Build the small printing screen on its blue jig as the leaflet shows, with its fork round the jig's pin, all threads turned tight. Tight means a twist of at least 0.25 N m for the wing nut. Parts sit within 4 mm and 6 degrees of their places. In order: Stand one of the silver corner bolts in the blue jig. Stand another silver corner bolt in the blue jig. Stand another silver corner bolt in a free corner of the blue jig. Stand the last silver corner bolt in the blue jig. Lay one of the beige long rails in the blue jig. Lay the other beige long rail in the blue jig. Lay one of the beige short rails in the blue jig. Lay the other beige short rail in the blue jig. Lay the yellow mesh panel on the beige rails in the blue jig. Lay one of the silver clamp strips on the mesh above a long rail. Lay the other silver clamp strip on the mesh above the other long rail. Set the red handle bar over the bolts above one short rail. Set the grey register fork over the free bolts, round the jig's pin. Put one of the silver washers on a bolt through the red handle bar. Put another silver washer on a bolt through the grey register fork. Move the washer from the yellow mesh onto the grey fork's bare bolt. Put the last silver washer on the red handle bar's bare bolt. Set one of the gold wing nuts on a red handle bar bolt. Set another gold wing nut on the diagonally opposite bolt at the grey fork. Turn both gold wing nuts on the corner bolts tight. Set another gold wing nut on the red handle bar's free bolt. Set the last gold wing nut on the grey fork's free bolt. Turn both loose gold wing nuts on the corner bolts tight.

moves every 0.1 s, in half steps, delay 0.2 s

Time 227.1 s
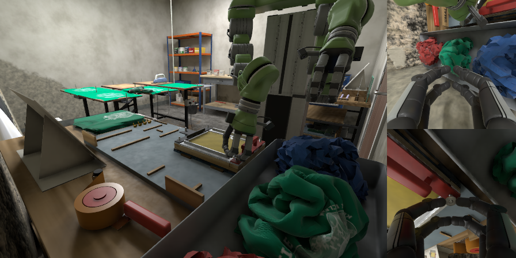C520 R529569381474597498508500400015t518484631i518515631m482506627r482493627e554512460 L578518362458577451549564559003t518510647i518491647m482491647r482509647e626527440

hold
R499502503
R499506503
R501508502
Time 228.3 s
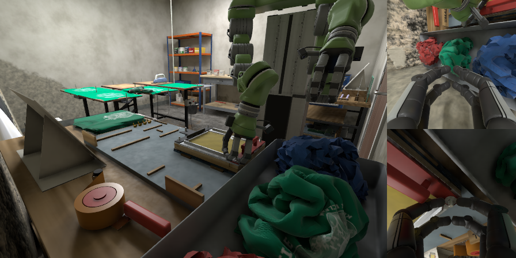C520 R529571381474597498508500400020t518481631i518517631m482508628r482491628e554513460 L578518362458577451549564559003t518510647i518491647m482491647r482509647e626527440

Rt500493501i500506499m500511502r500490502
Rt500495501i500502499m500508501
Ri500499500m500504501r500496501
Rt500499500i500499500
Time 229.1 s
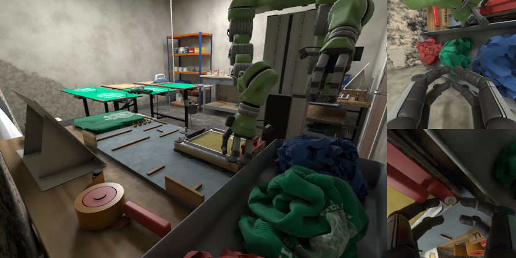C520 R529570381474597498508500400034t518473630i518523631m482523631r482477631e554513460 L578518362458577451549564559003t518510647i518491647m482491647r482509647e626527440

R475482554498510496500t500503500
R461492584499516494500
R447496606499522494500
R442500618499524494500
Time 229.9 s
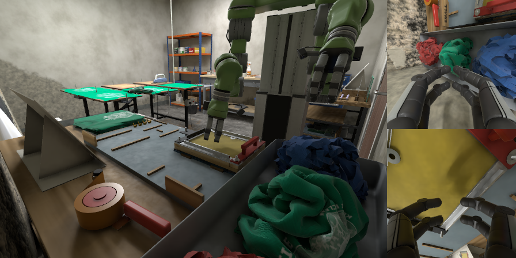C520 R513566417482598499484496401031t518476630i518523631m482524631r482476631e548530486 L577518363458577451549564559003t518510647i518491647m482491647r482509647e626527440

R443500619500524491500
R441500620500524491500
R441500620501524493500
R443500621499524494500
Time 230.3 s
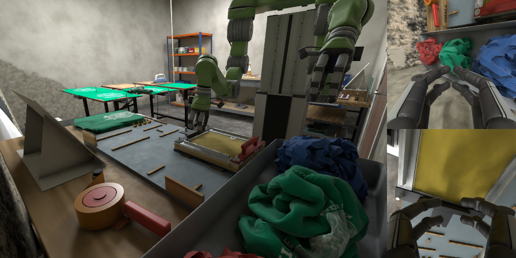C520 R501566442489599501467497406031t518476630i518523631m482524631r482476631e546533502 L577518363458577451549564559003t518510647i518491647m482491647r482509647e626527440

R443500621499524494500
R443500621501524493500
R443500619501524493500
R446502613499524494500
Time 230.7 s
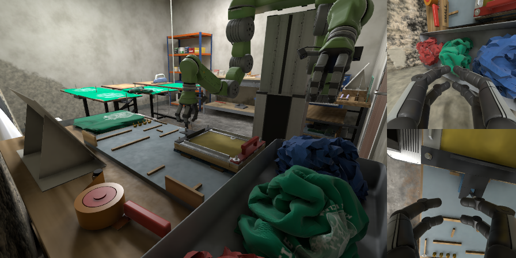C520 R489566467494600500451497413031t518476630i518523631m482524631r482476631e547534513 L577518363458577451549564558003t518510647i518491647m482491647r482509647e626527440

R452508602499520494500
R462528581500516496500
R474548560501512497500
R484554537502508499500
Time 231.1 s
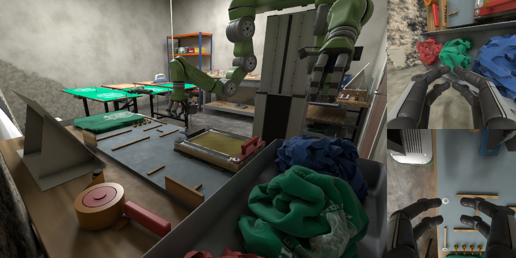C520 R479569488499600499439499421031t518476630i518523631m482524631r482476631e545534518 L577518363458577451549564558003t518510647i518491647m482491647r482509647e626527440

R492550520
R497534508
R501518502
R503508501
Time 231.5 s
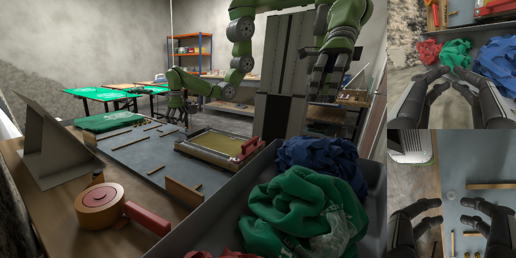C520 R477579493500600500436500423031t518476630i518523631m482524631r482476631e546539520 L577518363458577451550564559003t518510647i518491647m482491647r482509647e626527440

R503502501500500500500
hold
hold
hold
R501498502
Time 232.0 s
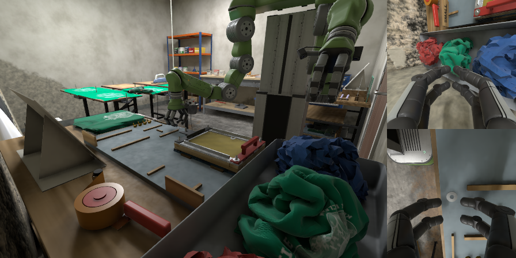C520 R477580493500600500436500423031t518476630i518523631m482524631r482476631e546539520 L577518363458577451550564559003t518510647i518491647m482491647r482509647e626527440

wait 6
R504500498
hold
hold
hold
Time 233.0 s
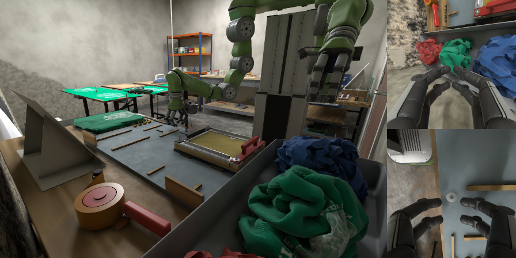C520 R477580493500600500436500423031t518476630i518523631m482524631r482476631e546539520 L577518363458577451550564559003t518510647i518491647m482491647r482509647e626527440

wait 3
R501508502
R500518500
R498518501
R501514502
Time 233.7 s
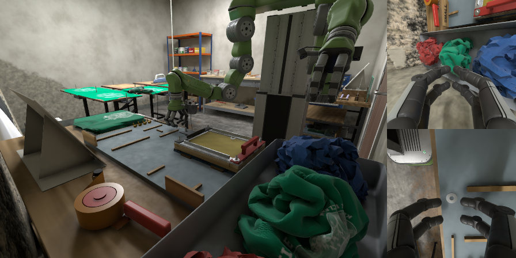C520 R477582493500600500436500423031t518476630i518523631m482524631r482476631e546540520 L577518363458577451549564559003t518510647i518491647m482491647r482509647e626527440

hold
hold
Rt500503500i500497500m500497500r500503500
Rt500508500i500492500m500492500r500508500
R501500502500502500500t500511500i500489500m500488500r500512500
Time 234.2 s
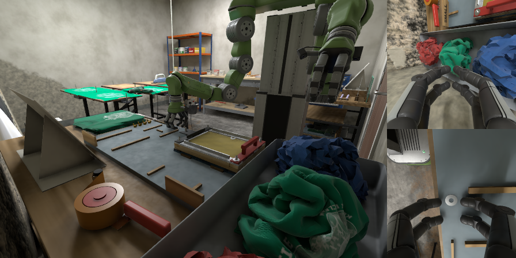C520 R477584493500600500436500423031t518476630i518523631m482524631r482477631e547540520 L577518363458577451549564559003t518510647i518491647m482491647r482509647e626527440

Rt500499500i500498499m500498499r500502499
Rt500501499i500496498m500496498r500504498
Rt500503498i500493497m500495497r500505497
Rt500505498i500493497m500493497r500507497
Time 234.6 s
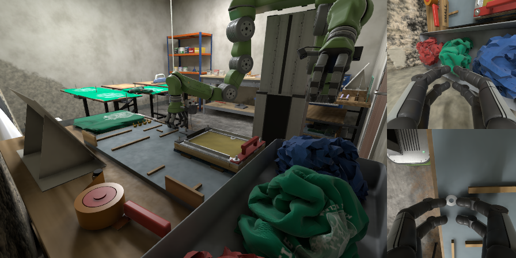C520 R477584493500600500435500424017t518482630i518516630m482516630r482484630e547540520 L577518363458577451549564559003t518510647i518491647m482491647r482509647e626527440

Rt500505498i500492497m500494498r500506498
Rt500506498m500496499r500504499
Rt500507497i500491496
Rm500498500r500502500
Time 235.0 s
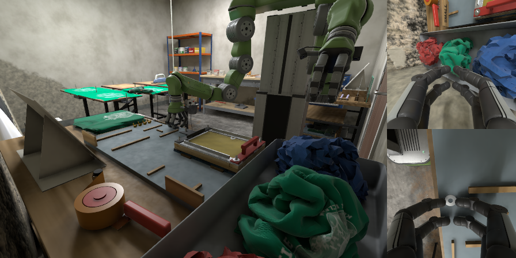C520 R477584493500600500435500424015t518484630i518514630m482509627r482491627e547540520 L577518363458577451549564559003t518510647i518491647m482491647r482509647e626527440

hold
hold
R502484499
R505466496500496500500
R522444481500488500500
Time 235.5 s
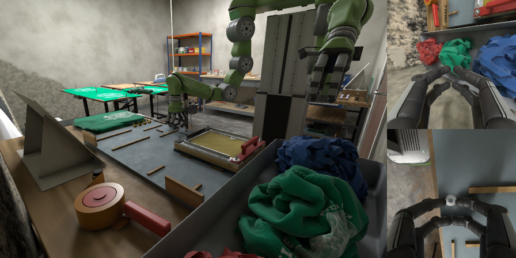C520 R477584493500600500435500424014t518484631i518514630m482507627r482493627e546540520 L577518363458577451549564559003t518510647i518491647m482491647r482509647e626527440

R540432463500478500500
R556426441500468500500
R567430427500462500500
R573448422500458500500
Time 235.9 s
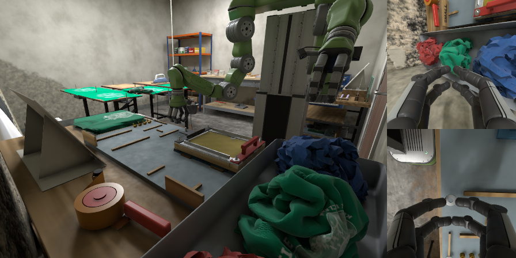C520 R482572487500600500445500417014t518484631i518514630m482507627r482493627e548535518 L577518363458577451550564558003t518510647i518491647m482491647r482509647e626527440

R576472423499458498500
R571490427499458498500
R564500431499460498500
R552508443499468498500
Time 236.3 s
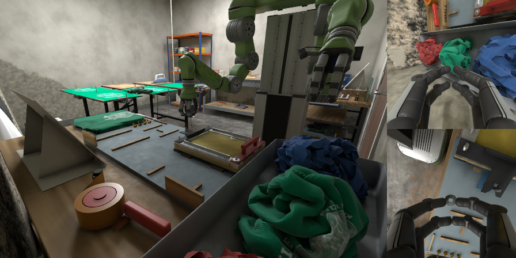C520 R498563471499600500472500404014t518484631i518514630m482507627r482493627e552528517 L578518363458577451549564559003t518510647i518491647m482491647r482509647e626527440

R542514457499476498500
R526518476499486498500
R513522489497494499500
R505516497
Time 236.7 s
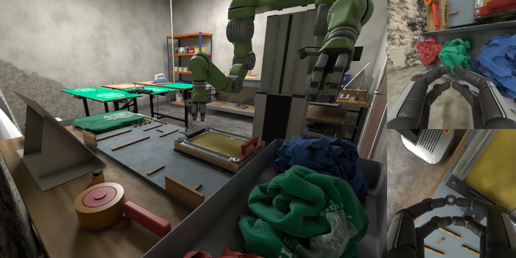C520 R508565459500600501494501400014t518484631i518514630m482507627r482493627e553530515 L577518363458577451550564559003t518510647i518491647m482491647r482509647e626527440

R501508502500500500500
R501504502
hold
hold
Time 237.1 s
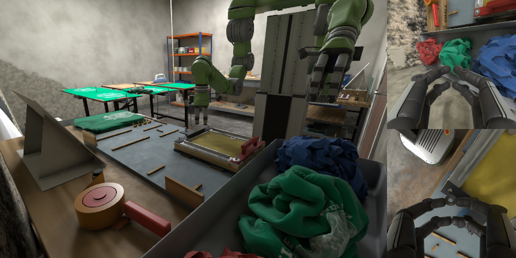C520 R509568458500600500495500400014t518484631i518514630m482507627r482493627e553532515 L577518363458577451549564559003t518510647i518491647m482491647r482509647e626527440

hold
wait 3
R508498503
R512498503
R514498502
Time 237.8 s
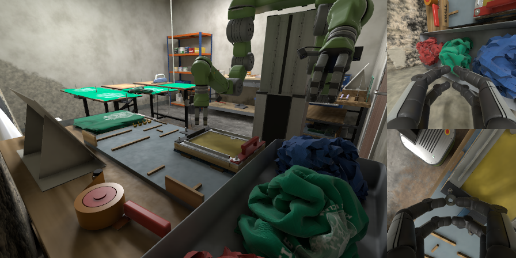C520 R509568458500600500495500400014t518484631i518514630m482507627r482493627e553532515 L577518363458577451549564559003t518510647i518491647m482491647r482509647e626527440

R514500502e507496505
R510502502e504496505
R505504502e504496505
R501504502
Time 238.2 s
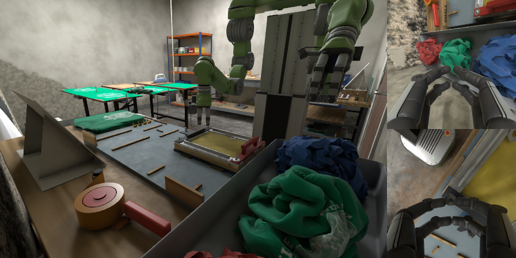C520 R512568458500600500495500400014t518484631i518514630m482507627r482493627e555531517 L577518363458577451549564559003t518510647i518491647m482491647r482509647e626526440

R501504502
R501506502
R501506502
hold
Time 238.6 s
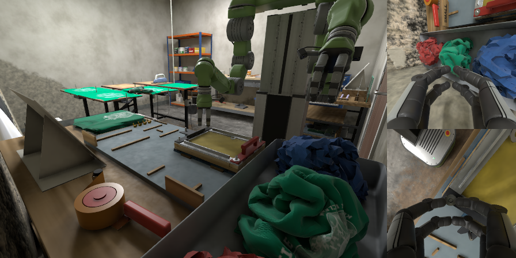C520 R512569458500600500495500400014t518484631i518514630m482507627r482493627e555532517 L577518363458577451549564559003t518510647i518491647m482491647r482509647e626526441

R501500502
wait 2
R501504502
R501508502
R501508502
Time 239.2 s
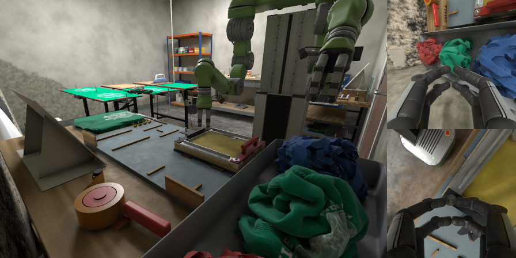C520 R512570458500600500495500400014t518484631i518514630m482507627r482493627e555532517 L577518363458577451549564559003t518510647i518491647m482491647r482509647e626526441

R501506502t500505498i500493497
R501504502t500502499i500497499
Rt500499500i500501500m500501500r500499500
Rt500498500m500502500r500498500
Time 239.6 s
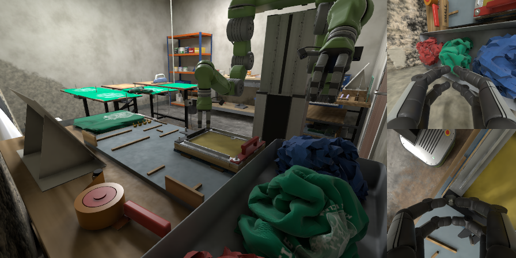C520 R512572458500600500495500400014t518484631i518514631m482507627r482493627e555533517 L577518363458577451549564559003t518510647i518491647m482491647r482509647e626526441

Rt500497500i500503500m500503500r500497500
Rt500495500i500507500m500510502r500490502
Rt500491501i500511500m500515502r500485502
Rt500494501i500507500m500513502r500487502
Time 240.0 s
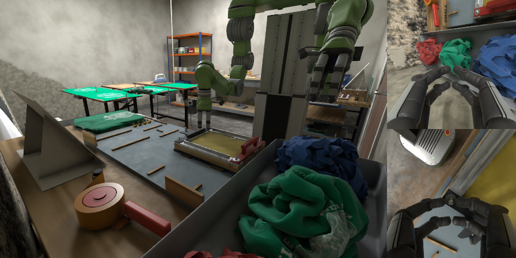C520 R512572458500600500495500400021t518481631i518517630m482511628r482489628e555533517 L577518363458577451549564559003t518510647i518491647m482491647r482509647e626526441

Ri500504500
Rt500500499m500504501r500496501
hold
hold
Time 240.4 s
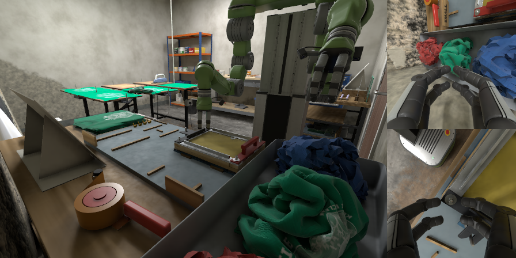C520 R512572458500600500495500400034t518475631i518525631m482525630r482475630e555533517 L577518363458577451549564559003t518510647i518491647m482491647r482509647e626526441

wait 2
R500482500
R504466498500498500500
R514468487500486500500
R528480471500472500500
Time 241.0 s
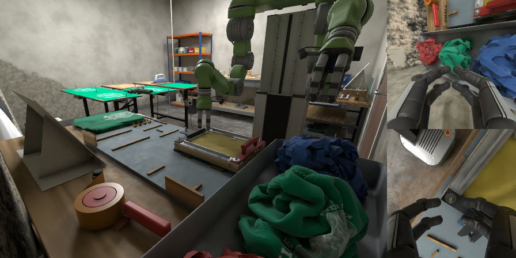C520 R512569458500600500496500400034t518475631i518525631m482525630r482475630e555531517 L577518363458577451549564559003t518510647i518491647m482491647r482509647e626526441

R545488447500456500500
R561494428498440501500
R569500422497432499500
R569500422499432498500
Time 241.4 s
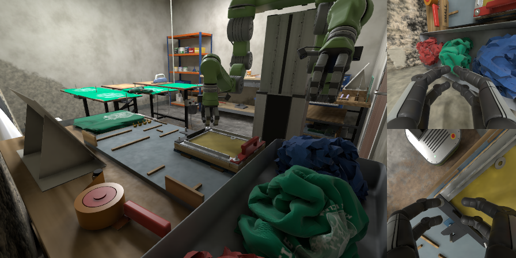C520 R521566447499600500527501404034t518475631i518525631m482525630r482475630e554529512 L577518363458577451549564559003t518510647i518491647m482491647r482509647e626526441

R562498427499436498500
R556498437497444499500
R542502455497458499500
R526506472497472499500
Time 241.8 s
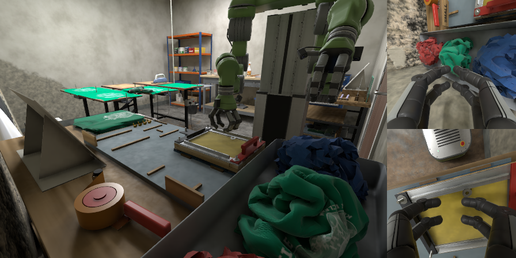C520 R534566431500600500568500426034t518475631i518525631m482525630r482475630e554527502 L577518362458577451549564559003t518510647i518491647m482491647r482509647e626526441

R514514487499486498500
R505520496
R500516500
R501508502498500501500
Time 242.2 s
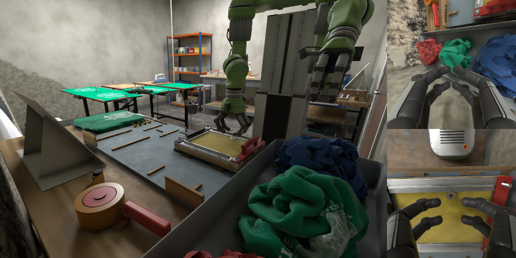C520 R538569427500600500577500436034t518475631i518525631m482525630r482475630e555528499 L578518363458577451549564559003t518510647i518491647m482491647r482509647e626526441

R500504504
hold
hold
R501498502
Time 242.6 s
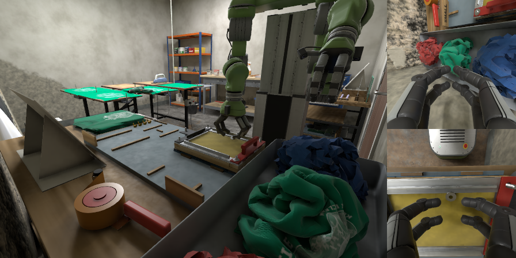C520 R538570427500600500577500436034t518475631i518525631m482525630r482475630e555529500 L578518363458577451549564559003t518510647i518491647m482491647r482509647e626526441

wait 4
R499508503
R499518503
R501520502
R501516502
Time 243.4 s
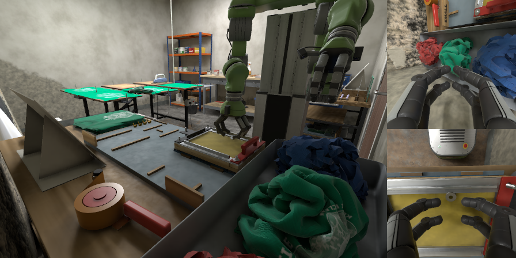C520 R538572427500600500577500436034t518475631i518525631m482525630r482475630e555529500 L578518363458577451549564559003t518510647i518491647m482491647r482509647e626526441

hold
hold
hold
R499500503t500507500i500494500m500495500r500505500
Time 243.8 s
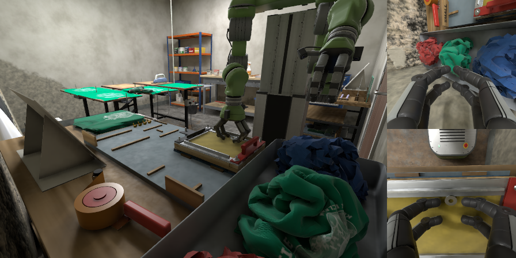C520 R538575427500600500577500436034t518475631i518525631m482525630r482475630e555530500 L577518363458577451549564559003t518510647i518491647m482491647r482509647e626526441

Rt500513500i500489500m500489500r500511500
Rt500512500i500488500m500488500r500512500
Rt500498499i500499499m500499499r500501499
Rt500498498i500497497m500498498r500502498
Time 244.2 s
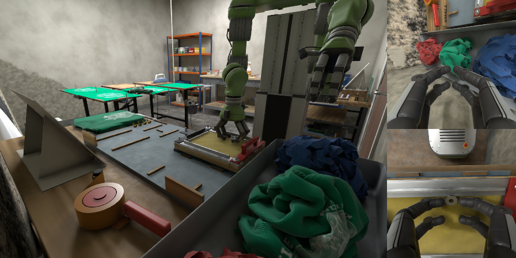C520 R538575427500600500577500436015t518486631i518517631m482516631r482484630e555530500 L578518363458577451549564559003t518510647i518491647m482491647r482509647e626526441

R501500502t500499498i500497497
Rt500504499i500494498m500495498r500505498
Rt500501502i500500502m500500502r500500502
Rt500500501i500502502m500500502r500500502
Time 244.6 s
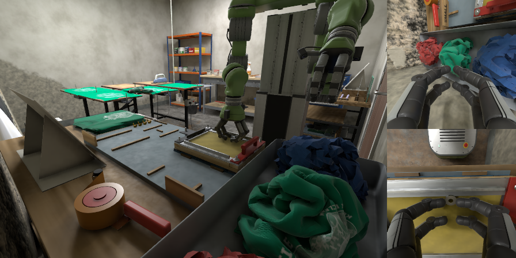C520 R538575427500600500577500436015t518483629i518515629m482514629r482486628e555530500 L578518363458577451549564559003t518510647i518491647m482491647r482509647e626526441

Rt500502499i500498499m500500501r500500501
Rt500503498i500496498m500497498r500503498
Rt500504499i500495498m500495498r500505498
Rt500504499i500494498
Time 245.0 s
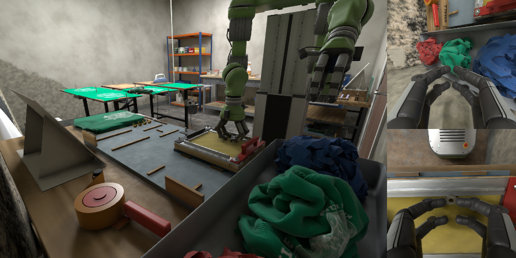C520 R538575427500600500577500436015t518484630i518515630m482513630r482487630e555530500 L578518363458577451549564559003t518510647i518491647m482491647r482509647e626526441

R499490503t500505498i500493497m500496498r500504498
R499476503t500506497i500491496m500496498r500504498
R484456499498508501500
R459444498498518505500t500507497i500490496
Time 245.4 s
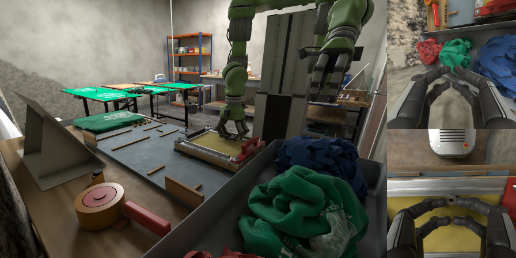C520 R538572427500600500577500436015t518485631i518515630m482508627r482492627e555529500 L577518363458577451549564559003t518510647i518491647m482491647r482509647e626526441

R431450496497526508500m500498500
R408472494495534512500r500502500
R395490491493540512500
R393498490493540512500
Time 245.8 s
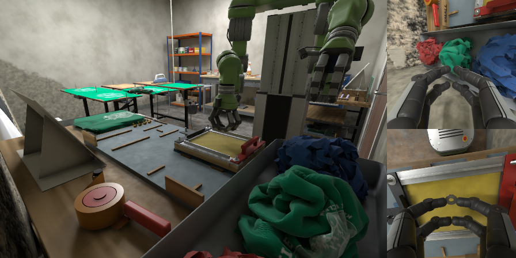C520 R524563426494600498564502423014t518485631i518515631m482507627r482493627e551526496 L578518363458577451549564559003t518510647i518491647m482491647r482509647e626526441

R393498490493540512500
R394498492494542514500t500506497i500491496m500500499r500500499
R397498490494540514500t500505497i500492496m500501500r500499500
R402500490494538514500
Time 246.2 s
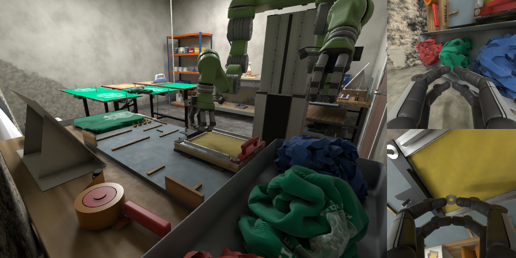C520 R500563423485599496538502407014t518485631i518515631m482507627r482493627e543526491 L577518363458577451549564559003t518510647i518491647m482491647r482509647e626526441

R414502493493534512500
R433504495494526510500i500491495m500499500r500501500
R456510497496518506500t500506497
R477516498498510505500
